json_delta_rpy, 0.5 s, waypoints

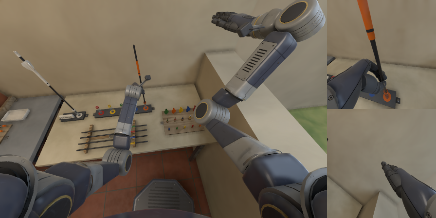R 624 -211 552, 44 16 -88, 83 30 47, 29, tips 55 104 74, 27 141 100, 5 153 102, -18 145 97, -40 123 85. L 671 162 198, 35 -32 -88, -74 -67 -6, 0, tips 15 -39 124, 24 -53 125, 7 -56 125, -10 -40 59, -20 -38 54. Base. Camera 108 3 789, 59 2 -81, 4 -100 0

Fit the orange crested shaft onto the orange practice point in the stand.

{"right": {"position": {"x": -0.1, "y": 0.0, "z": 0.0}, "rotation": {"roll": 0.1, "pitch": 0.1, "yaw": 0.0}, "grip": 0.29, "index": {"index_x": 0.0, "index_y": 0.0, "index_z": -1.0}, "middle": {"middle_x": 0.2, "middle_y": -0.1, "middle_z": -0.1}, "ring": {"ring_x": -0.1, "ring_y": -0.2, "ring_z": 0.2}, "little": {"little_x": -0.5, "little_y": -0.2, "little_z": -0.1}}, "left": {"position": {"x": -0.8, "y": -0.4, "z": -16.3}, "thumb": {"thumb_x": 1.7, "thumb_y": -10.9, "thumb_z": -3.9}, "index": {"index_x": -1.4, "index_y": 5.1, "index_z": -1.9}, "middle": {"middle_x": -0.5, "middle_y": 5.7, "middle_z": -2.6}, "ring": {"ring_x": -0.2, "ring_y": -0.2, "ring_z": -0.2}, "little": {"little_x": 0.7, "little_y": 0.0, "little_z": 0.4}}}
